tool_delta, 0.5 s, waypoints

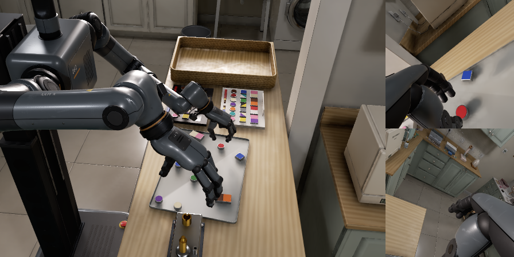R 6 582 541, 0 100 0, 91 0 -41, 96, tips 17 -13 122, 29 106 123, 6 107 125, -18 107 121. L 130 974 1135, 5 100 0, -100 5 7, 35, tips 17 -21 123, 26 -73 125, 6 -73 124, -13 -40 66. Base. Camera 1033, 1 63 77, 100 -2 0

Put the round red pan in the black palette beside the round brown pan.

R500500500500500499500t500500500 L500498516500500500501t500501500i500500500m500500500r500500500 B500500500
